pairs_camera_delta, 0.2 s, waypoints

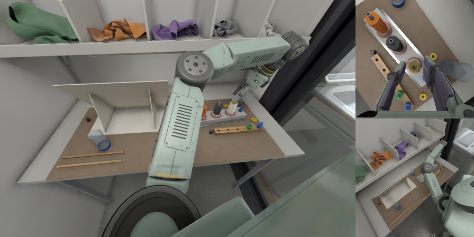R 296 -112 592, -31 51 80, 50 -63 59, 40. Base. Head -24 47. Camera 1308, 0 -68 -73

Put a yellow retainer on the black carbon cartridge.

position x=-6 y=-16 z=+5 rotation rx=-0.3 ry=+4.6 rz=+3.0 | base forward=+0 left=+0 turn_left=+0.0
